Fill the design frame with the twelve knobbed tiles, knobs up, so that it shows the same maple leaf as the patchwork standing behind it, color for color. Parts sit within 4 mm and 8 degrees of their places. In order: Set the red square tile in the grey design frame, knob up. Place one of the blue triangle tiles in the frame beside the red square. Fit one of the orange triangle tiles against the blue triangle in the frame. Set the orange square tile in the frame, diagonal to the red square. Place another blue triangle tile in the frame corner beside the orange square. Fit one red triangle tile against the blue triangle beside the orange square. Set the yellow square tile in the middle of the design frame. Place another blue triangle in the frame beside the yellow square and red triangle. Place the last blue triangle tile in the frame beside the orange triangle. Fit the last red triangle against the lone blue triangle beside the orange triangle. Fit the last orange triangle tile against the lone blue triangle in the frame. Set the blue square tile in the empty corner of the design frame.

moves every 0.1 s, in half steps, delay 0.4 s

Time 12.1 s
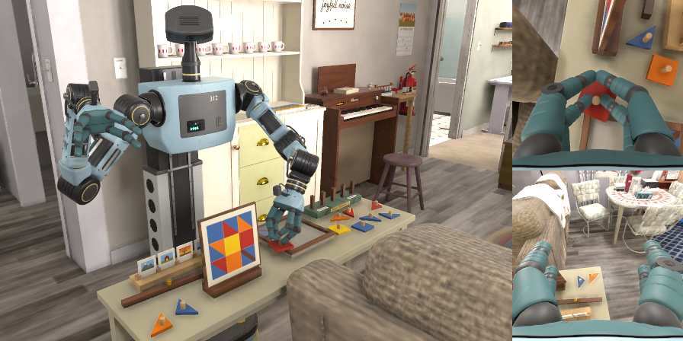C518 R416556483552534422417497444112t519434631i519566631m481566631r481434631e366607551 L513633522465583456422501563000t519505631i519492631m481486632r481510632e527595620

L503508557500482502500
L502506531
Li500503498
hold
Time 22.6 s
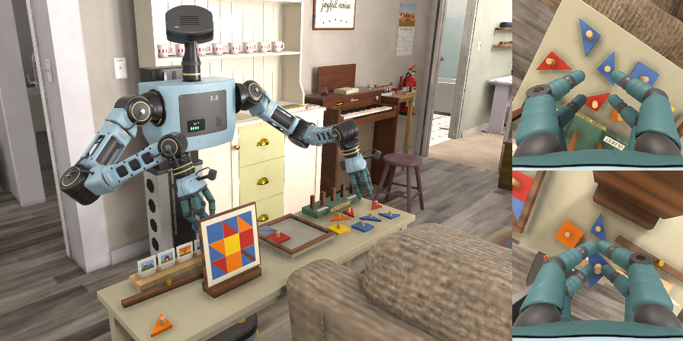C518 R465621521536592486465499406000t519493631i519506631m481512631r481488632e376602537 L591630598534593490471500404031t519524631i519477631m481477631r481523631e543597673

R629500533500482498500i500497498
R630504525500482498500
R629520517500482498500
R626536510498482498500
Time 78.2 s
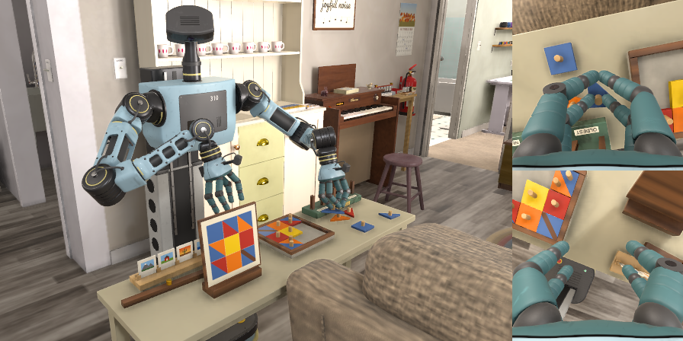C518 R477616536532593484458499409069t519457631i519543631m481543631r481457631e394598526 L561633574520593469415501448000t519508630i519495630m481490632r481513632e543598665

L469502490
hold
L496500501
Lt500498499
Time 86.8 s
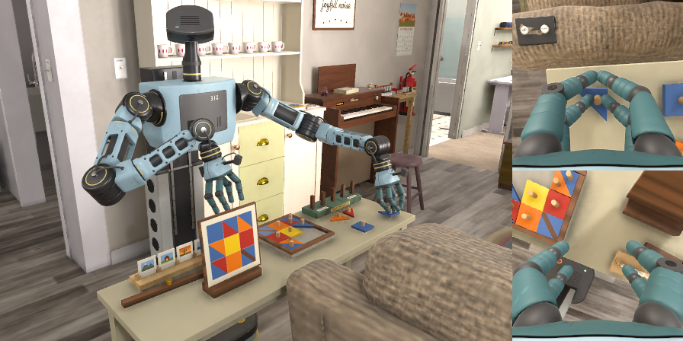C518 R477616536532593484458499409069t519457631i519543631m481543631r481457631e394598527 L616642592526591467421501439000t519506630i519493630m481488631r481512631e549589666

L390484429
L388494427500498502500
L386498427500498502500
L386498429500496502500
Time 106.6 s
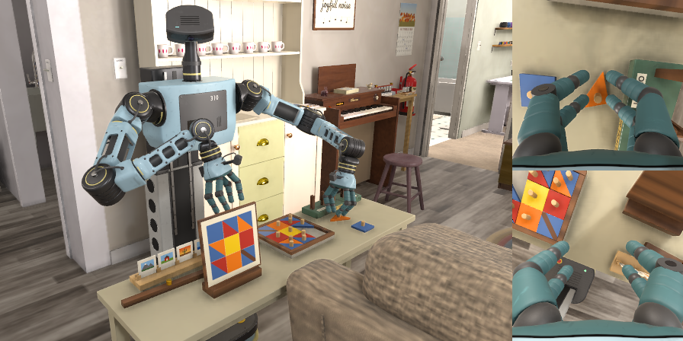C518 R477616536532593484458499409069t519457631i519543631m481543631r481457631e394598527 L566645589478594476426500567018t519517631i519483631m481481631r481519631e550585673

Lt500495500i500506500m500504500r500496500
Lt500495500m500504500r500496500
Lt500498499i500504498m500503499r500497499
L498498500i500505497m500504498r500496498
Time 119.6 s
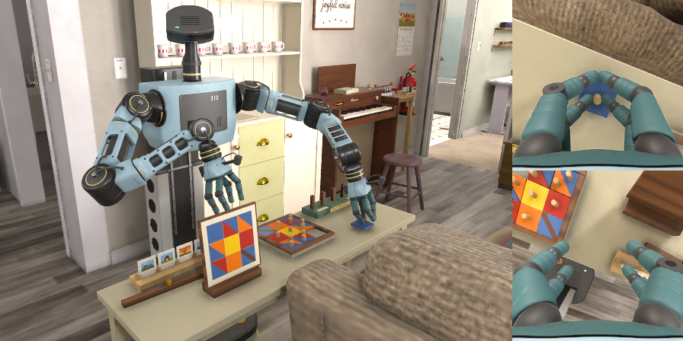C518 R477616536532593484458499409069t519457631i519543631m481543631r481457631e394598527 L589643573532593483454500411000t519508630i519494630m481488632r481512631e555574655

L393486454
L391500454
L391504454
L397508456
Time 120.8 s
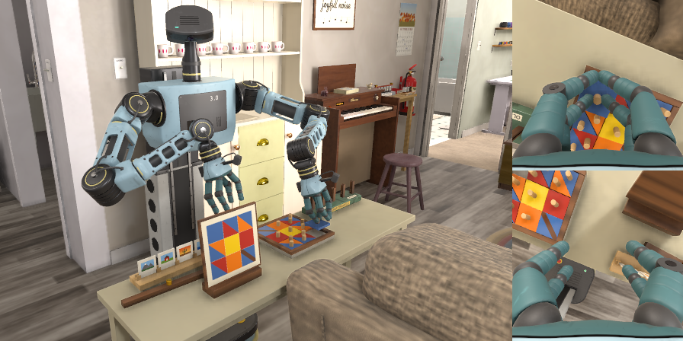C518 R477616536532593484458499409069t519457631i519543631m481543631r481457631e394598527 L548635554532593484453501412000t519508630i519494630m481488632r481512631e550575637

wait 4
L501500504
hold
hold
hold
L498498502
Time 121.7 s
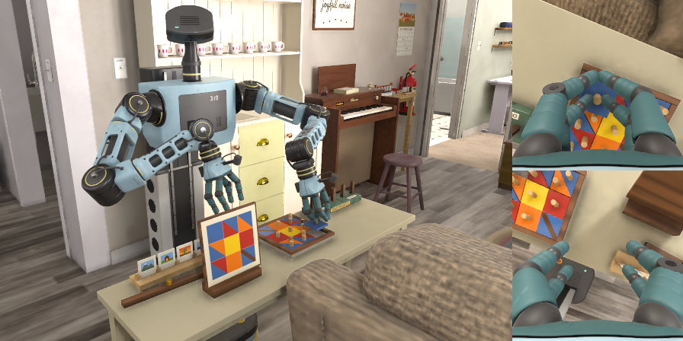C518 R477616536532593484458499409069t519457631i519543631m481543631r481457631e394598527 L548635554532593484453501412000t519508630i519494630m481488632r481512631e550575636

hold
L498504500498500500500
L498516498498498500500
L498524500
L498528500
L500524502
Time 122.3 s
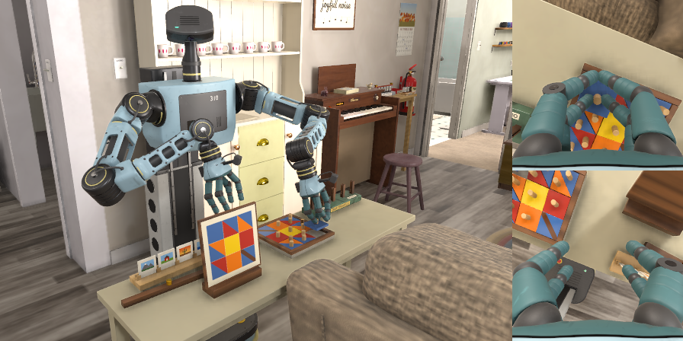C518 R477616536532593484458499409069t519457631i519543631m481543631r481457631e394598527 L548635554532593484453501412000t519508630i519494630m481488632r481512631e550575637

L500520502
L500514502
L498510502
L498506502
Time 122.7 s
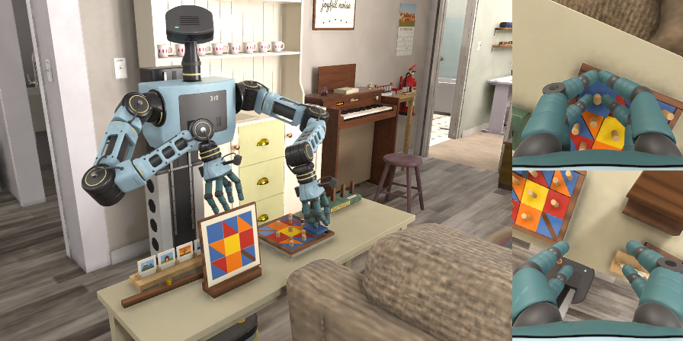C518 R477616536532593484458499409069t519457631i519543631m481543631r481457631e394598527 L548639554532593484454500411000t519508630i519494630m481488632r481512631e550576636

hold
hold
L500500502
hold
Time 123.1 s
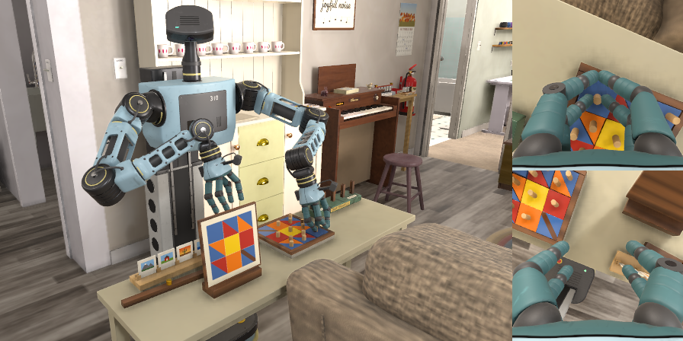C518 R477616536532593484458499409069t519457631i519543631m481543631r481457631e394598527 L548641554532593484454500411000t519508630i519494630m481488632r481512631e549578636

hold
L500498502t500501500i500500499m500503498r500497498
L500496502t500515502i500485502m500490501r500511501
Lt500528502i500469502m500475501r500525501
Lt500531501i500465501m500471500r500529500
L498496502t500522499i500474499
L498494502
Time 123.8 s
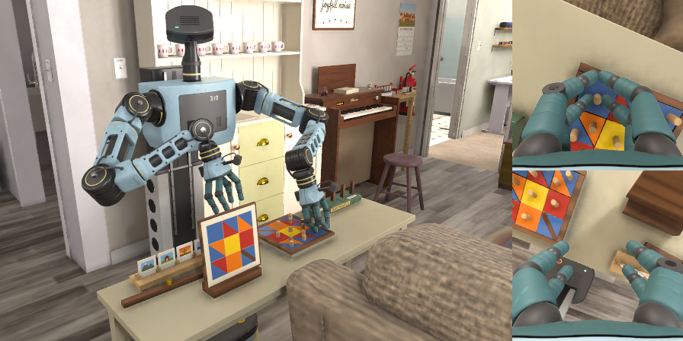C518 R477616536532593484458499409069t519457631i519543631m481543631r481457631e394598527 L548642554532593484454500411000t519509631i519494630m481487631r481512631e549578636

L498482502
L497470506
L492448515
L486428528r500501500
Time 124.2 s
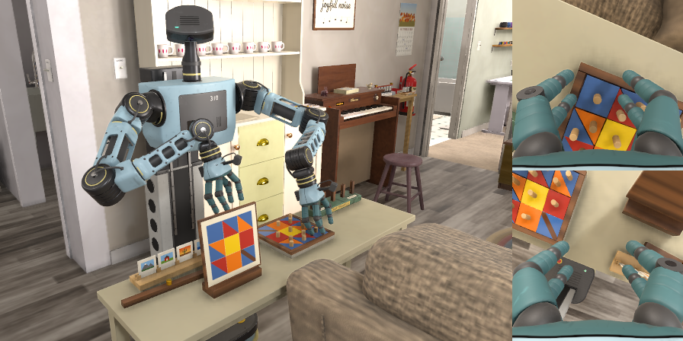C518 R477616536532593484458499409069t519457631i519543631m481543631r481457631e394598527 L548641554532593483454500411064t519540632i519461632m481460632r481539632e549578636

L478412544
L471408557
L466412562e521460539
L468422562
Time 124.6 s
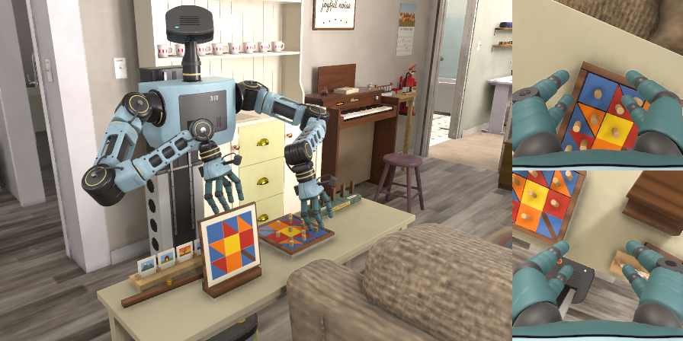C518 R477616536532593484458499409069t519457631i519543631m481543631r481457631e394598527 L547636555532593483454500411069t519542631i519457631m481457631r481542631e550576637

L474440549
L482460534
L490480519
hold
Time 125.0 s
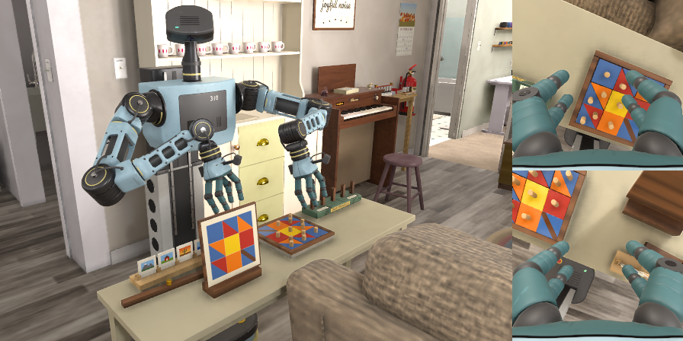C518 R477616536532593484458499409069t519457631i519543631m481543631r481457631e394598527 L542621564532593483454499411069t519542631i519457631m481457631r481543631e553571643

hold
hold
hold
hold
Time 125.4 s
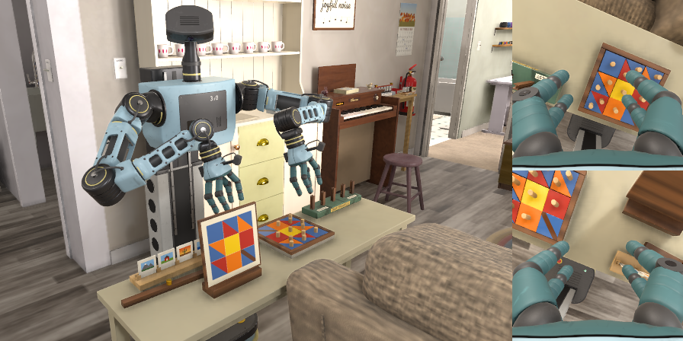C518 R477616536532593484458499409069t519457631i519543631m481543631r481457631e394598527 L539614569532593483454500411069t519542631i519457631m481457631r481543631e555567647

hold
hold
hold
hold
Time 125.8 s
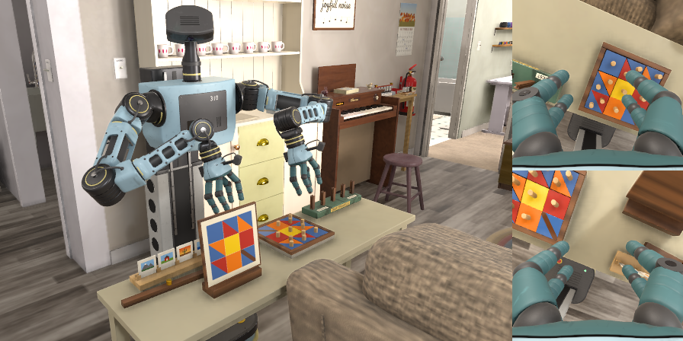C518 R477616536532593484458499409069t519457631i519543631m481543631r481457631e394598526 L539614569532593483454500411069t519542631i519457631m481457631r481543631e555567647

hold
hold
hold
hold
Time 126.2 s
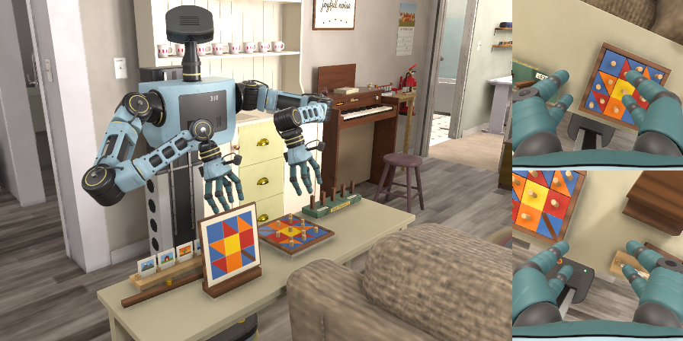C518 R477616536532593484458499409069t519457631i519543631m481543631r481457631e394598526 L539614569532593483454500411069t519542631i519457631m481457631r481543631e555567647

done
